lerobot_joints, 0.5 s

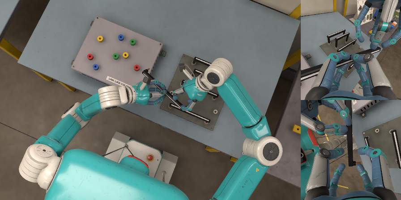R joints 82 37 -52 84 114 -101 139, 424 -72 239, -39 30 -87, 26 -87 -41, 45, tips 0 -29 123, 29 0 123, 0 30 123, -28 0 123. L joints 34 8 -21 130 -145 89 -26, 428 7 218, 50 -72 -48, -15 -62 77, 15, tips 0 10 122, 12 0 123, 0 -19 122, -18 0 124. Torso joints 423. Base. Camera 204 -30 1364, 15 6 -99, 38 -93 1
{"right_j1.pos": 81.8, "right_j2.pos": 36.6, "right_j3.pos": -52.0, "right_j4.pos": 83.6, "right_j5.pos": 113.9, "right_j6.pos": -101.4, "right_j7.pos": 138.8, "right_grip.pos": 36, "right_thumb_x.pos": 0.0, "right_thumb_y.pos": -28.9, "right_thumb_z.pos": 123.2, "right_index_x.pos": 29.5, "right_index_y.pos": 0.0, "right_index_z.pos": 123.1, "right_middle_x.pos": 0.0, "right_middle_y.pos": 29.8, "right_middle_z.pos": 122.9, "right_ring_x.pos": -28.5, "right_ring_y.pos": 0.0, "right_ring_z.pos": 122.6, "left_j1.pos": 33.7, "left_j2.pos": 7.6, "left_j3.pos": -20.7, "left_j4.pos": 130.0, "left_j5.pos": -144.8, "left_j6.pos": 88.8, "left_j7.pos": -25.7, "left_grip.pos": 12, "left_thumb_x.pos": 0.0, "left_thumb_y.pos": 9.6, "left_thumb_z.pos": 121.5, "left_index_x.pos": 11.7, "left_index_y.pos": 0.0, "left_index_z.pos": 122.6, "left_middle_x.pos": 0.0, "left_middle_y.pos": -18.9, "left_middle_z.pos": 121.5, "left_ring_x.pos": -18.0, "left_ring_y.pos": 0.0, "left_ring_z.pos": 123.7, "t1.pos": 422.6, "forward.pos": 0.0, "left.pos": 0.0, "turn_left.pos": 0.0}

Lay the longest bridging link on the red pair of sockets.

{"right_j1.pos": 82.2, "right_j2.pos": 50.3, "right_j3.pos": -56.7, "right_j4.pos": 80.4, "right_j5.pos": 119.6, "right_j6.pos": -104.9, "right_j7.pos": 124.4, "right_grip.pos": 35, "right_thumb_x.pos": 0.0, "right_thumb_y.pos": -29.6, "right_thumb_z.pos": 122.7, "right_index_x.pos": 29.6, "right_index_y.pos": 0.0, "right_index_z.pos": 123.2, "right_middle_x.pos": 0.0, "right_middle_y.pos": 30.1, "right_middle_z.pos": 123.5, "right_ring_x.pos": -28.7, "right_ring_y.pos": 0.0, "right_ring_z.pos": 122.6, "left_j1.pos": 34.5, "left_j2.pos": 8.2, "left_j3.pos": -18.3, "left_j4.pos": 128.6, "left_j5.pos": -142.8, "left_j6.pos": 91.0, "left_j7.pos": -24.6, "left_grip.pos": 0, "left_thumb_x.pos": 0.0, "left_thumb_y.pos": -9.5, "left_thumb_z.pos": 107.5, "left_index_x.pos": -19.3, "left_index_y.pos": 0.0, "left_index_z.pos": 97.6, "left_middle_x.pos": 0.0, "left_middle_y.pos": 10.1, "left_middle_z.pos": 102.5, "left_ring_x.pos": 17.0, "left_ring_y.pos": 0.0, "left_ring_z.pos": 98.6, "t1.pos": 423.7, "forward.pos": 0.0, "left.pos": 0.0, "turn_left.pos": 0.0}
